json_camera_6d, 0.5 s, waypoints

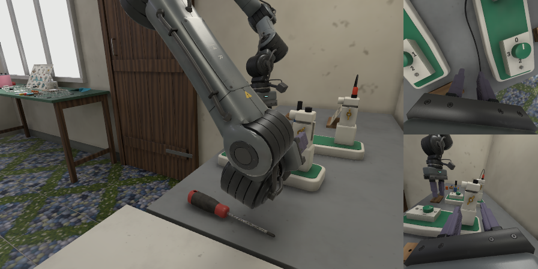R 199 15 528, 61 -27 75, 73 -17 -66, 44. L 207 -21 807, 9 98 17, -92 14 -36, 30. Base. Camera 1127, -2 -95 -32
{"right": {"position": [0.199, 0.015, 0.528], "rotation": [-0.307, -0.947, -0.098, 0.732, -0.169, -0.660], "gripper": 0.044}, "left": {"position": [0.207, -0.021, 0.807], "rotation": [0.378, 0.123, -0.918, -0.922, 0.141, -0.361], "gripper": 0.030}, "base": [0.000, 0.000, 0.000]}

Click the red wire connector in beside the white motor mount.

{"right": {"position": [0.199, 0.015, 0.528], "rotation": [-0.307, -0.947, -0.099, 0.732, -0.169, -0.660], "gripper": 0.044}, "left": {"position": [0.164, 0.025, 0.824], "rotation": [0.613, 0.242, -0.752, -0.790, 0.214, -0.575], "gripper": 0.030}, "base": [0.000, 0.000, 0.000]}
